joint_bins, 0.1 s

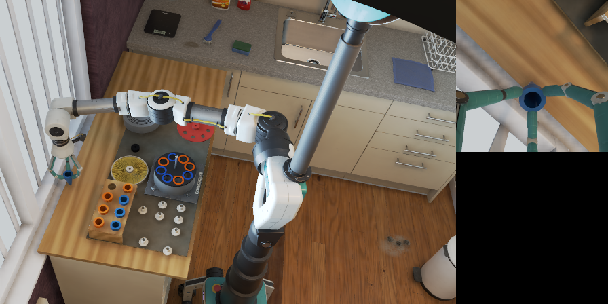R joints 84 23 -94 27 -88 82 89, 739 -261 81, 0 0 -100, -10 99 0, 31, tips 0 -22 198, 20 11 199, -19 11 199. Torso joints 477. Base. Camera 387 828 1610, -14 -62 -77, -99 5 14

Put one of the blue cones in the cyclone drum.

132 141 128 153 127 131 140 24 128 128 128 128 128 128 128 128 128 128 128 128 128
